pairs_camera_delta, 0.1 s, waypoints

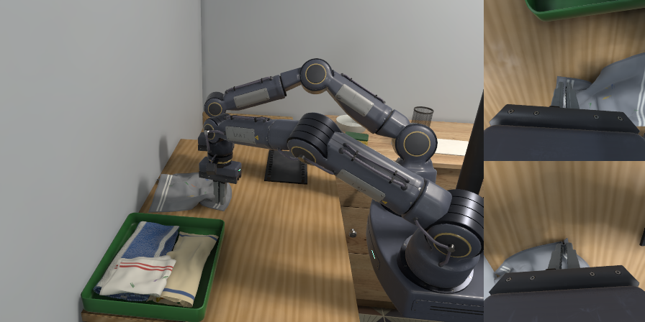R -84 27 1446, -2 89 45, 99 8 -11, 9. L -62 111 1266, -2 89 46, -95 -16 27, 5. Base. Camera 706, 2 -89 -46

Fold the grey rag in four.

R: position x=+0 y=+0 z=-1 grip=-3 | L: position x=-5 y=+0 z=+1 rotation rx=-0.2 ry=+2.6 rz=+1.2 grip=+34 | base forward=+0 left=+0 turn_left=+0.0
